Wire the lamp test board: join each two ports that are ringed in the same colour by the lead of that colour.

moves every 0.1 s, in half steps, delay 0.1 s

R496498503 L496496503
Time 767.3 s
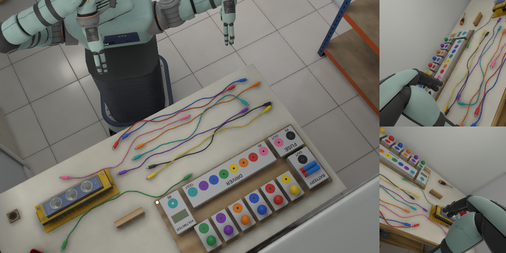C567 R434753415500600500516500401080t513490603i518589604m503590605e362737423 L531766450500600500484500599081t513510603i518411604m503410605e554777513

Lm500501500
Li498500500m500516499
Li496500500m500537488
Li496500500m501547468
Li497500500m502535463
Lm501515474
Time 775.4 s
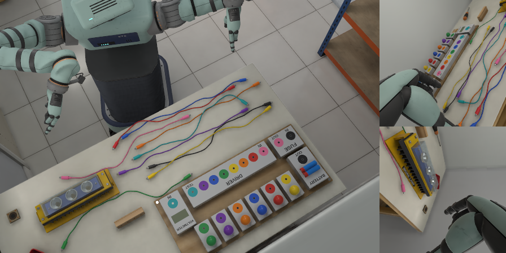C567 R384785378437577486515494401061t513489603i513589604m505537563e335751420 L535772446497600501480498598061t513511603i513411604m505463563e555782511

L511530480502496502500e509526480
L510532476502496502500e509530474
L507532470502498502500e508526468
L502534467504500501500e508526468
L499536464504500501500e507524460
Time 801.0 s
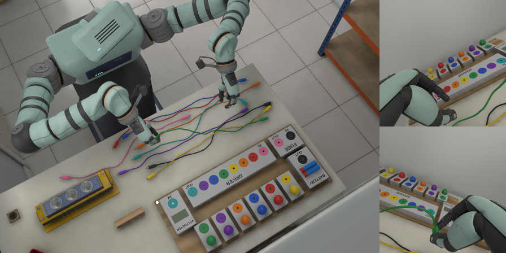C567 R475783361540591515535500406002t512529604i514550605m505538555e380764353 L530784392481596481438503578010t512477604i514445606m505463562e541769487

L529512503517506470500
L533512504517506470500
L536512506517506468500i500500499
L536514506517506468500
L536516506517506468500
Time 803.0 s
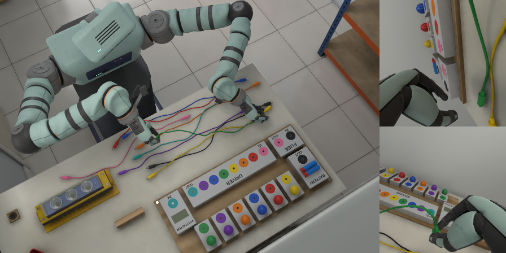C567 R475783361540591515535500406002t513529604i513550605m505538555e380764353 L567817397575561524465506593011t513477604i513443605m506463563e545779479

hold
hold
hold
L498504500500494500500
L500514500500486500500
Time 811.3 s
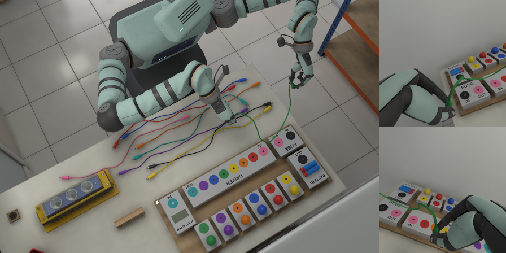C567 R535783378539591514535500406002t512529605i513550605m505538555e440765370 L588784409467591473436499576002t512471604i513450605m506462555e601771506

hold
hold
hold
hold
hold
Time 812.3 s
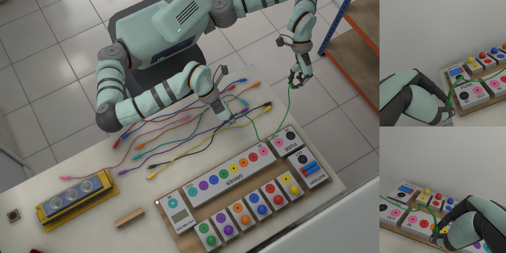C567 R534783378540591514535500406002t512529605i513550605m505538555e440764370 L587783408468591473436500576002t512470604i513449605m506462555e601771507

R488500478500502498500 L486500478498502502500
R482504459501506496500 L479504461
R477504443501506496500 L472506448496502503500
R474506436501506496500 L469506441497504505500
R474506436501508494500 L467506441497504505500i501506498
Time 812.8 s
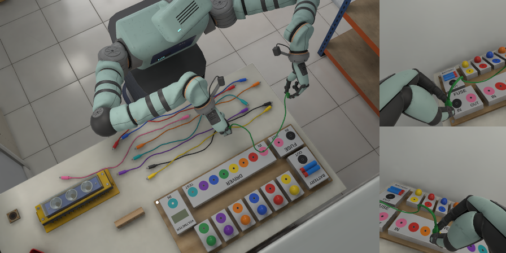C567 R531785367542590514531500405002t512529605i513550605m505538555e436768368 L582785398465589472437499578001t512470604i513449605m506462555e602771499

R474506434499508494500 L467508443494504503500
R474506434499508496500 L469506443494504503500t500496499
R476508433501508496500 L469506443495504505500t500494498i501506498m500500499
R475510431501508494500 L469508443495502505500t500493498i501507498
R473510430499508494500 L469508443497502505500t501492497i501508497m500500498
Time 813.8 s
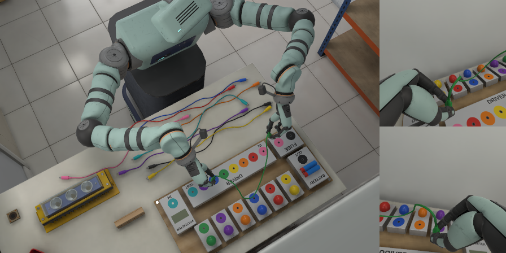C567 R518792328553584508516499401001t512530604i514550605m505538555e422781365 L565791365455584471443499582001t512470604i513450605m506462553e597775467

R475518429501510494500t500504499 L469508443494502503500
R475522431501510496500t500505498i500494498 L470506445494504503500e470512445
R476524435499508496500t500504499i500495499 L471506444495504505500e466508445
R476524437499508494500t501506498i501494498 L471506444495502505500e464516446
R477528441501510494500t501505499i501495499 L470506445495502505500e459518444
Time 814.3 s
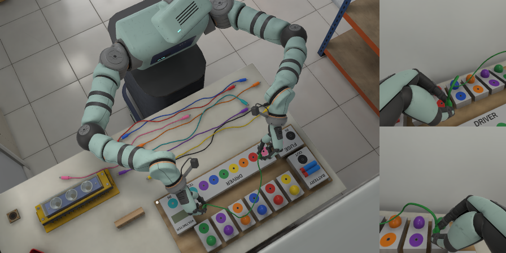C567 R511799308557582504508500400001t511530604i513550605m505538555e421786364 L557794348451581469446499584001t512470604i514450605m506462553e589777452

R480534447501510494500t501506498i501494498 L471510442497504505500
R484540456499508494500t501507498i501493498m500500499 L471508444496504503500
R488542468499506496500t501506498i501494498 L472508448494502503500
R493532483500504498500t501504499i500496499 L479502461494502503500
R497520496 L487500476
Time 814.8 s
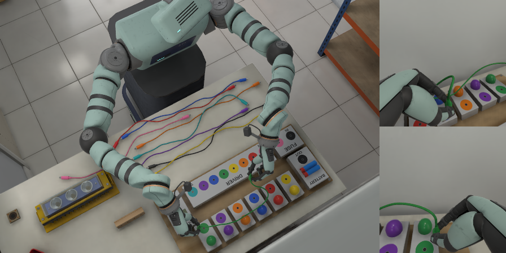C567 R507810294561579501501500400001t512530604i514550605m505538554e422793363 L549797332446579469449499586001t512470604i514450605m506462553e577781438

R499506504m500500501 L494498491t501491497i501509497
Ri501495498 Lt501495499i501505499
R501496504 Lt501496499i501504499m500500501
Lm500500502
hold
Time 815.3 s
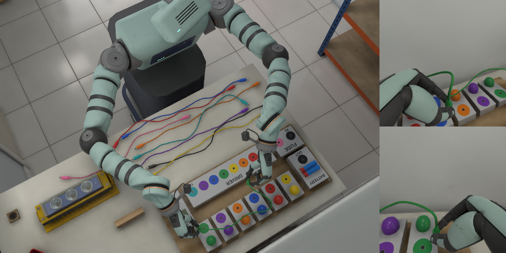C567 R506812294562579501501500400001t512530604i513550605m505538555e421794363 L548797329446578468449500586002t512470604i514450605m506462553e573782435

hold
R501494506 L501496506
R503494506 L501496508
hold
hold
hold
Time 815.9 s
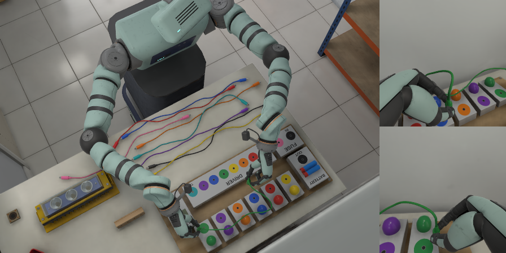C567 R507812294562579501501500400001t512530604i513550605m505538555e422794363 L548797330446578468449500586002t512470604i514450605m506462555e574782436

R510498510500500498500
R521500514
R521506514
R518510511
R510510508
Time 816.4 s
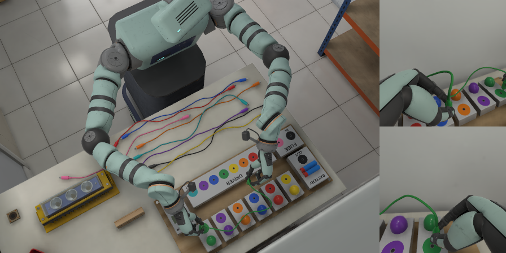C567 R511813296562578500501500400001t512530604i513550605m505538555e423795363 L548797330446578468449500586002t512470604i514450605m506462555e574782436

R503506506 L501496504
R498504502t502505499
R498504502
R501504504
R501504504
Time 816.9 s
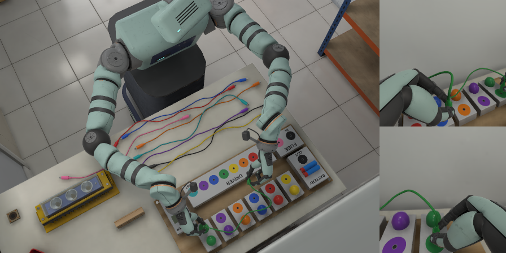C567 R511816296562578500501500400001t513530604i513550605m505538555e423796363 L548797330446578468449500586002t512470604i514450605m506462555e574782436

hold
R500502502t500507498i501494499
Rt500508497i501493498m500500499
Rt500509497i501492497m500500498
Rt500511496i502489496
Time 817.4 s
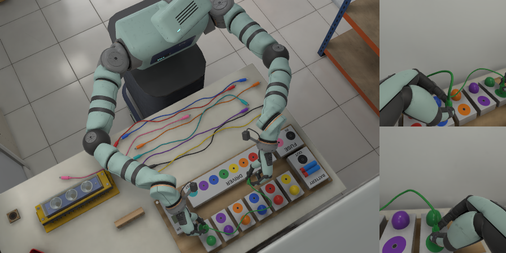C567 R511816296562578500501500400001t514530604i514550605m505538555e423797363 L548797330446578468449500586002t512470604i514450605m506462555e574782435

R498504502t501517493i503483493
R498508502t501519492i503481492
R500510502
R502512502i502480491
R500510502500500500500
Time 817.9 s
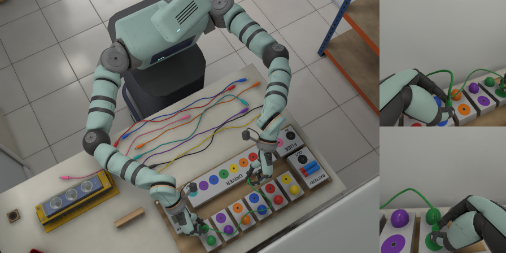C567 R511817296562578500501500400000t514532604i514549605m505538553e423797363 L548797330446578468449500586002t512470604i514450605m506462555e574782435

hold
hold
hold
R501506504t500520491i504479490
R501508504t500521490i504478489
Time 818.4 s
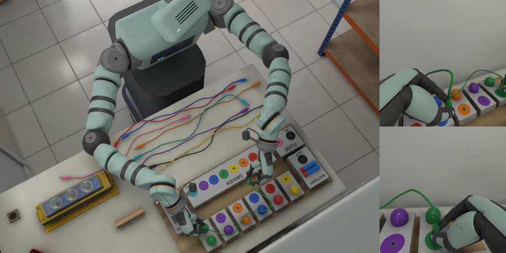C567 R511818296563578500501499400000t514532604i513549605m506538553e423798363 L548797330446578468449500586002t512470604i514450605m506462555e574782435

Ri504477489
R500508502t500521490i504477489
hold
hold
hold
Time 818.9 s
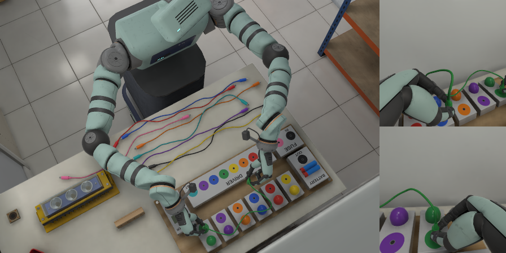C567 R511819296563578500501499400000t514532603i514549605m506538553e422798363 L548797330446578468449500586002t512470604i514450605m506462555e574782435

R502502502t499518492i503481491 L497498505
R503498504t499515494i503483493 L491496508
R503496504t499514495i502485494 L486494513
Rt499510497i500489496 L483494517
R501494504t501504499i501496499 L479494520
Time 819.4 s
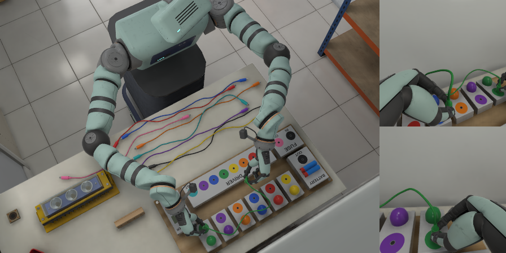C567 R511818296562578500501500400000t513531604i515549605m505538553e423798363 L546797331446578468449500586002t512470604i514450605m506462555e575782436

Rt501500500i501501500 L477494520502500500500
R501494504t501499500i501501500 L477496520
R501492504i501502500 L477498520
R496488503t500498500i500502500 L477500520
R489482504t501497499i501503500 L475500521500502498500
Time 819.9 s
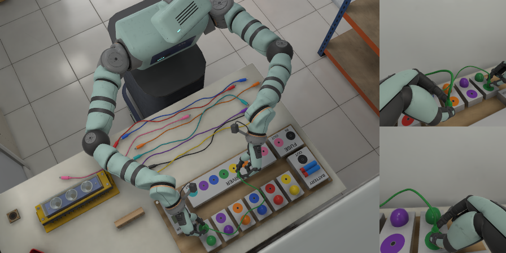C567 R511818296562578500501500400003t513529604i516551605m505538553e423797363 L540796335447578469449500586002t512470604i514450605m506462555e577780438

R480466504i500502500 L475504521
R474448505500498500500t500497500i499501500m500499504 L477508520502500500500
R481432508500494500500t499497501i497501500m500500505 L479510520502500500500
R495426517500490500500m500500505 L481512518e502502502
R510440541500482500500i498501500m500500505 L484516515e500500498
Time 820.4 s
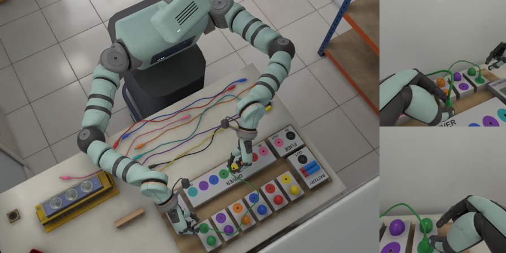C567 R506805297563578502504500400008t513524604i514554605m505537557e420793363 L533799341447579469449500586002t512470604i514450605m506462555e579779440

R520460563500476500500t500499500i499501500m500500502 L488520512e502508500
R523476571500474500500m500500502 L492520510
R525486569500474500500m500500502 L495520507
R521492561502478500500e498498500 L497518507500500498500
R518496554502480500500 L497518505
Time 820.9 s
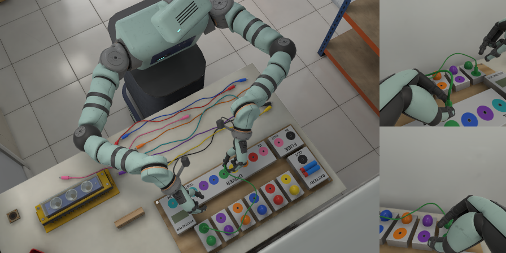C567 R511797314561578516526499403010t513523604i513555605m506537561e417790364 L531805343448579469450500586002t512470604i514450605m506462555e580780441

R513496540500484498500 L499512504
R509496527500490500500 L499506504
hold
R501496508
hold
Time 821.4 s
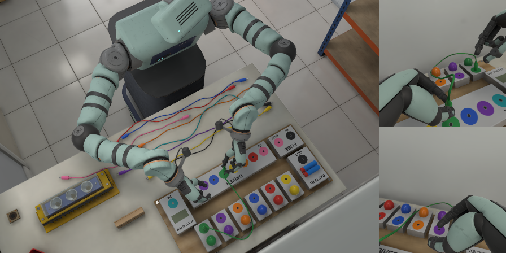C567 R514797321559578522535500406010t513523604i513555605m506537562e416789364 L530808343448580469450500586002t512470604i514450605m506462555e580782441

hold
R500498502 L501506504503500504500
L501516504503500506500
L500518502
L500518502500500502500
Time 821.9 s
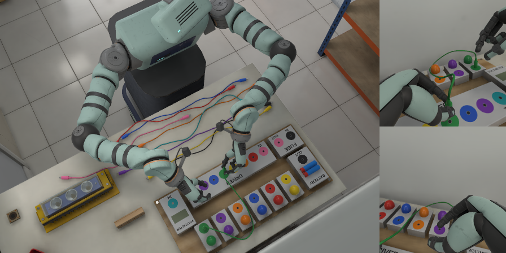C567 R514797321559578522535500406010t513523604i513555605m506537562e416789364 L530811343446579470450498586002t512470604i514450605m506462555e581783441

L501516504
L501512504
L501508504
L501506504
L500506502t501496499i500506498m500501501
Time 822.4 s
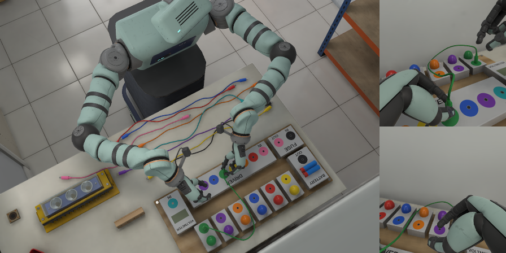C567 R514797321559578522535500406010t513523604i513555605m506537562e416789364 L530815343446579471450497586002t512470604i514450605m506462555e581786440

L500504502
L501504504
L501504504
Lt501495499
L498502502t500494498i501506498m499499499
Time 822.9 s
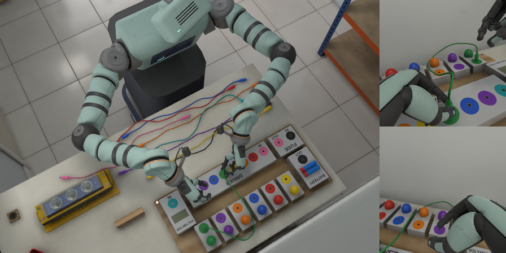C567 R514797322559578522535500406010t513523604i513555605m506537562e416789364 L531817343446579470450498586001t513471604i513451605m506463555e581787441

Lt500492498i501507498
Lt500491497i502508497m500499498
Lt500488496i502512496
L500504502t501481493i503518492
L500508502t501480492i503519491
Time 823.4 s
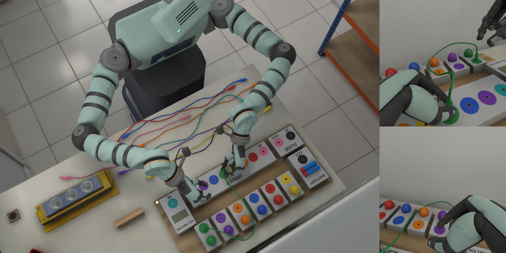C567 R514797321559578522535500406010t513523604i513555605m506537562e416789364 L531817343446579470450498586001t513470604i514451605m506462553e581787440

L501510504
L500512502
hold
L500510502
hold
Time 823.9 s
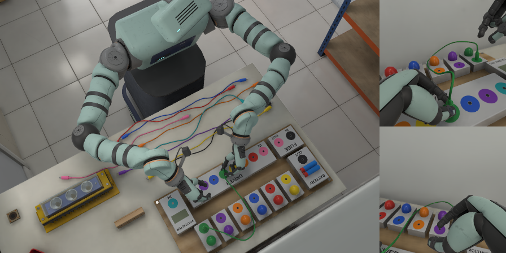C567 R514797322559578522535500406010t513523604i513555605m506537562e416789364 L531818343446578470450498586001t514470604i514452604m506462553e582788440

hold
R498492502498500502500 L498502502
R498486502495500507500 L498498502
R497482505492500514500 L498498502
R492482510491500520500 L498496502t500484494i502513495
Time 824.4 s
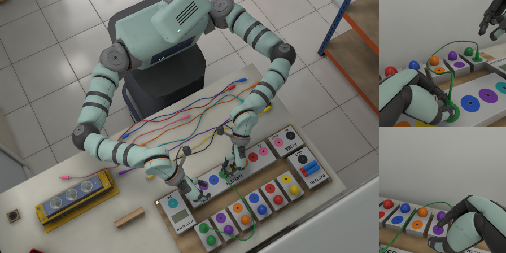C567 R514796321556581520535499406010t513523604i513555605m506537562e417788364 L531818343446579470449497586001t513470604i514452604m506462553e582788441

R488484512492500522500 Lt500494498i500505498
R484488513490500522500 L498496502t501501500i500499500
R482490513490500522500 L500494502
R480492514490500522500 Lt500502500i500499500
R481494516490500522500 L505488505t500502500i500498500
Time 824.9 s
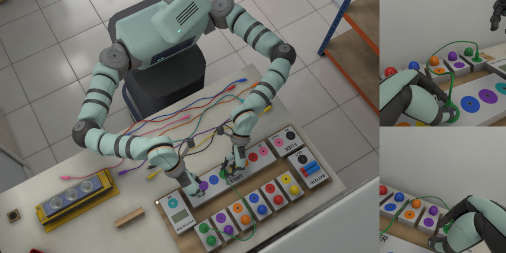C567 R509794324538592512535498406010t513523604i513555605m506537562e418782365 L531818343446579471450497586004t513473605i514450605m506462553e581788440

R479494516490500522500 L510480508t500503500i500497500
R477496516492500522500 L515464514502500498500i500498500
R477498516492500522500 L519446515505498493500t500503500i500498500m500501504
R477498516490500524500 L514430512506498489500i499498501m500501506
R475500519490500524500 L510422510509498484500m500501506
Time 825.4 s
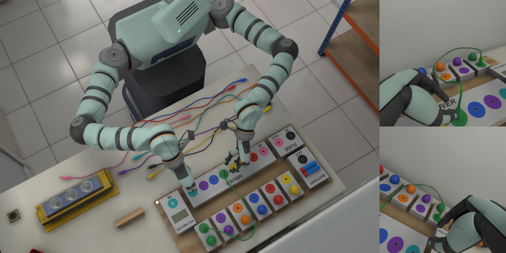C567 R502794327518598504535497407010t513523604i513555605m506537562e418778366 L535809345449581472449497586009t513476605i514447605m506463555e582783442

R475502519490500522500 L512430522514498479500i499498500m500500502
R475500517490500522500 L516446534517498472500m500500502
R473500517492500522500 L524464542517498470500
R473502517492500522500e502496500 L527478550519496470500e493458516
R475504519490500522500e501490504 L528488554519496470500m499500502e493476505
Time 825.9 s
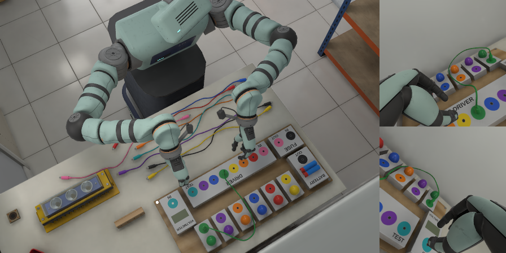C567 R494795331497600494536496407010t513523604i513555605m506537562e416774367 L540795353470594484446497584010t513477605i513445605m506464560e578769444

R475504519490500522500 L529492556519498470500e497468517
R473506517490502522500 L531498557519498470500
R473504517490502522500 L531500559519496470500m500500501
R475506519492500524500 L531504559521496470500
R475508519492500524500 L533504559521496470500
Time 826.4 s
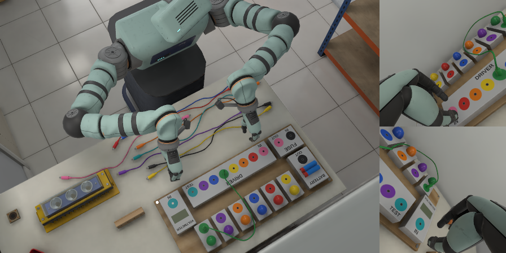C567 R486797335476596485537494407010t513523604i513555605m506537562e414771369 L549795369498600500443499582011t513477605i513444605m505464562e579759450

R475510517490500522500 L531508559519496470500
R475510517490500522500 L531510559519498470500
R475514517492500522500 L531512559521498470500
R477514516492500522500 L531514557521496470500
R476516515490500522500 L530516555519496470500
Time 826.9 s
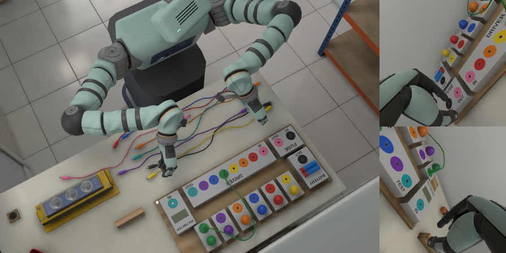C567 R478801339456587476538494408010t513523604i513555605m506537562e413769370 L560797385526595518441501581011t513477605i513444605m505464562e579753457

R478520514490500522500 L528520554519496470500
R479524516492502522500 L528526552521496470500
R481528516492502522500 L527532550521496470500
R482534513490500522500 L525538548519496472500
R486538511491500520500 L520544543519498472500
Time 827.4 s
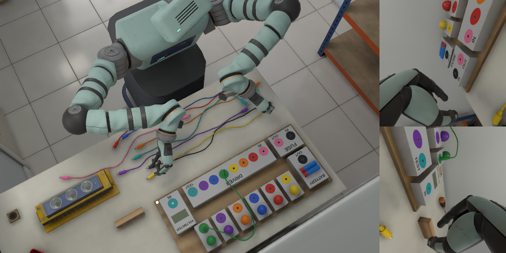C567 R471808342439573469539494408010t513523604i513555605m506537562e415768370 L569805400550579536439504579011t513477605i513444605m505464562e578749459

R491538508493500518500 L516552532518498474500
R493536507495500515500e526500495 L510554523514496477500e483518460
R497526505496500509500 L504540513509498484500
R499514504497500505500 L501524506505500493500
L499508504
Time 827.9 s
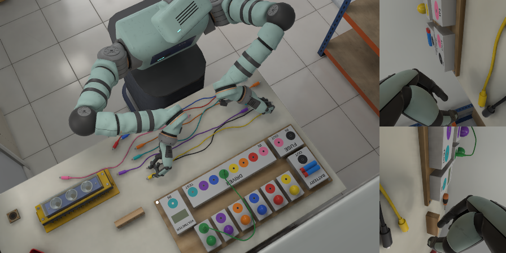C567 R469817343430562465540494409010t513523604i513555605m506537562e420767369 L572817406564562546438506578011t513477605i513444605m505464562e573750453

L499500504
hold
hold
R500498502
hold
L500498500
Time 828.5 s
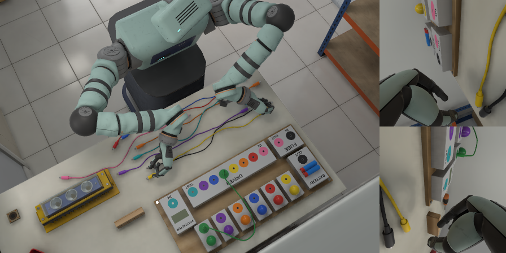C567 R469818343430562465540494409010t513523604i513555605m506537562e420768369 L572818407564561546438506578011t513477605i513444605m505464562e573751452

R500498502
hold
hold
hold
R498504502500506500500 L498506502
R498512502500514500500 L500518502
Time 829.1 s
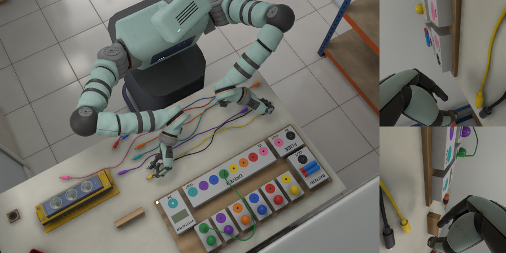C567 R469818343430562465540494409010t513523604i513555605m506537562e421768369 L572818406564561546438506578011t513477605i513444605m505464562e573751451

R500524500500524500500 L502530502
R500532500500530500500e555488502 L502538502
R500534500500524500500e549494501 L500538502
R500532502500512500500 L500530502
R498528502 L498520502
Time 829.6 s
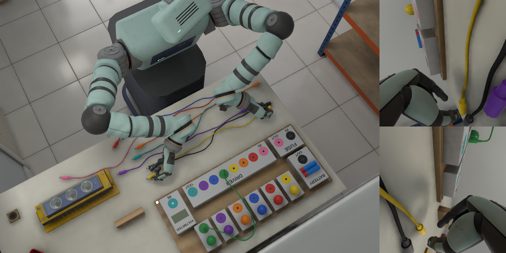C567 R469826343424561480521494402010t513523604i513555605m506537562e431765369 L573827406564561546438506578011t513477605i513444605m505464562e573756447

R496522503 L498516502
R498512502 L498510502
R501504504 L498506502
R501500504
Lt501500500
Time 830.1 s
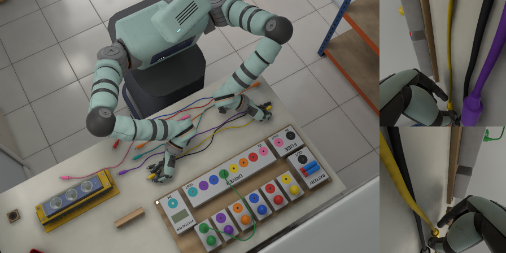C567 R469832343423561481519494402010t512523604i513555605m506537562e433768368 L573832406564561546438506578010t512477604i513444605m505464562e572758445

R500498502500502500500
Rt501502500i500498500 Lt502498500i500501500
Rt501504500i500495500 Lt502496500i500503500
hold
Rt501504500i500495500 Lt502495500i500504500
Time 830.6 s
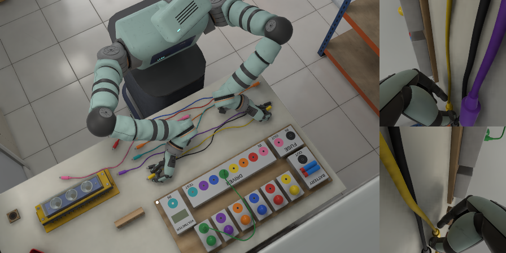C567 R469832343423561482518494402008t511525604i513553605m506537562e433768368 L572832406564561546438506578009t511476604i513445605m505464562e572758445

Rt501504500i500495500 Lt502495500i500504500
Rt501500500i500498500 Lt502495500i500504500
Rt502508498i501492497m500500499 Lt502495500i501504500
Rt503514495i503486494m500500497 Lt502498500i500501500
Rt502509497i501492497 Lt502491497i501508497m500500499
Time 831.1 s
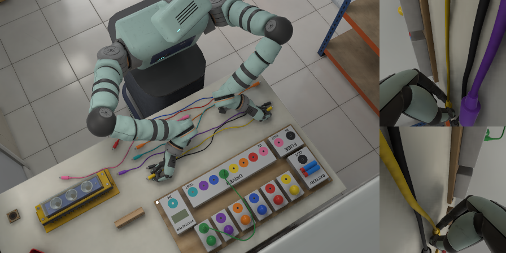C567 R469832343423561482518494402003t511527604i513549606m506537562e433768368 L572832406564561546438506578003t511472605i513449605m505464562e572758445

Rt502510497i501492497m500500497 Lt503483493i502516493m500500497
Rm500500497 Lt503482493i503517493
Lt504481492i504518492m500500497
Rm500500497 Lt504481492i504519492m500500497
Lt503484493i503516493
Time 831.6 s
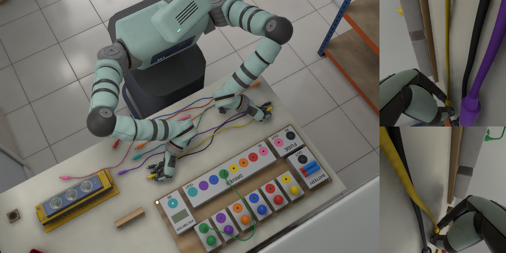C567 R469832343423561482518494402002t512528604i513548605m506537557e433768368 L573832406564561546438506578000t511469604i513451605m505463560e572758445

Lt502490497i502510497m500500497
R498496502t502508498m500500498 L500496502t502493498i501507498
R500486502500500498500i501493498m500500498 L498486500498500502500t502494498i501506498m500500497
R503472504501498496500t501507498 L496470499496500503500t502494498e510498510
R507450507501498494500t501506498i501494498 L493448497495500505500i501506498
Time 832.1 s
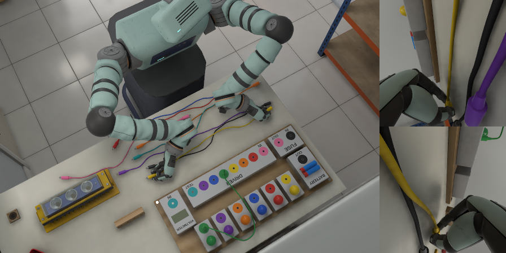C567 R469831343424562482518494402002t512528604i513549605m506537554e433767368 L573831406564562546438506578001t512470604i513450605m505463555e573758446

R514434508502500491500t500505499 L493432493491498508500t501495498i501505498m500499499
R520424507504500487500 L494422489489496508500t501495499
R523422504505498485500i501494498m500500501e485484509 L495416483488498510500
R531422500505498483500e491490506 L496414476484498515500i500504499m500500501
R536422497506498479500 L500414467481496518500
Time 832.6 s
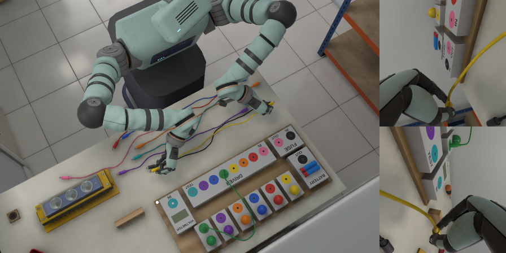C567 R474812344432571483519496402002t512528604i513549605m506537554e428760372 L570811402557572540436508577002t512471604i514451605m505462554e574750454

R546424494507496474500i501495499 L505420460477494520500
R553428492507496472500m500500501 L508426454473494521500t500495498i501505498
R561436489509496470500t500506498i501493498 L513438449472494523500t500494498i501507498
R564446484510496468500t500507498i501491497m500500499 L517450446472494523500t500492498i501508498m500500499
R568458481510496466500t500508497i501490496 L519464446472494523500t501491497i501509497
